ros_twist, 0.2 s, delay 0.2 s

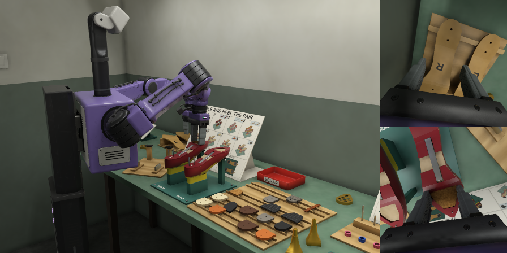R 450 38 172, -8 -2 -100, -13 99 -1, 50. L 621 514 88, 0 0 -100, -93 -37 0, 68. Base. Camera -201 -1442 621, 37 90 -23, 92 -39 -3

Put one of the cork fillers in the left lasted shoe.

right_twist: {linear: {x: 0.009, y: 0.005, z: 0.000}, angular: {x: 0.00, y: 0.02, z: -0.02}}
right_gripper: {position: 0.048}
left_twist: {linear: {x: 0.000, y: 0.000, z: 0.000}, angular: {x: 0.00, y: 0.00, z: 0.00}}
left_gripper: {position: 0.068}
cmd_vel: {linear: {x: 0.000, y: 0.000}, angular: {z: 0.00}}
